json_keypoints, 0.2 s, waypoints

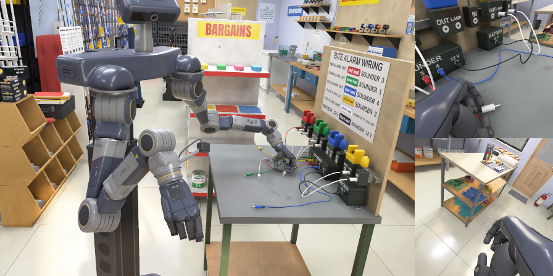R 423 -343 184, 19 18 -97, 70 -71 0, 8, tips 17 30 106, 18 63 108, 7 44 74, -10 40 66, -21 39 60. L 437 509 3, 3 -50 -86, -100 -6 0, 9, tips 17 -30 106, 18 -64 108, 7 -43 74, -10 -40 66, -21 -39 59. Base. Camera 722 -942 661, -40 85 -33, 90 44 5
{"right": {"points": [400.6, -365.0, 299.5, 412.8, -333.1, 183.6, 432.7, -353.2, 183.7], "thumb": [16.9, 30.2, 105.9], "index": [17.6, 63.5, 107.9], "middle": [6.6, 43.5, 73.6], "ring": [-9.8, 40.3, 65.7], "little": [-21.5, 38.7, 59.8]}, "left": {"points": [433.7, 568.9, 106.6, 423.2, 507.7, 2.9, 451.6, 509.5, 2.9], "thumb": [17.5, -30.0, 106.4], "index": [17.6, -63.7, 108.0], "middle": [6.6, -43.3, 73.7], "ring": [-9.6, -40.0, 65.9], "little": [-21.0, -39.1, 59.4]}, "base": [0.0, 0.0, 0.000]}

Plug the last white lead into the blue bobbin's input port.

{"right": {"points": [400.3, -365.0, 299.6, 412.6, -333.0, 183.7, 432.6, -353.3, 183.7], "thumb": [16.8, 30.5, 105.8], "index": [17.5, 63.2, 107.8], "middle": [6.6, 43.3, 73.4], "ring": [-9.8, 40.2, 65.7], "little": [-20.8, 38.8, 59.1]}, "left": {"points": [433.4, 567.9, 99.7, 422.8, 506.8, -4.0, 451.3, 508.5, -4.0], "thumb": [17.5, -29.9, 106.4], "index": [17.4, -63.8, 108.3], "middle": [6.5, -43.6, 73.1], "ring": [-9.6, -39.9, 65.7], "little": [-21.1, -39.5, 59.3]}}
